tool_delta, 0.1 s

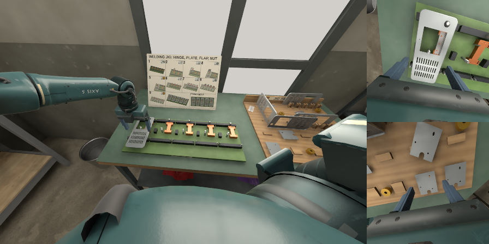R 684 430 271, 2 100 0, 100 -2 -8, 71. L -209 422 374, -1 100 1, 100 1 -8, 94. Base. Head -25 46. Camera 492, 0 72 70, 100 0 0

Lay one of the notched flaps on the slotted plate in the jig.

R500500501500500501500 L500500500500500500500 B500500500
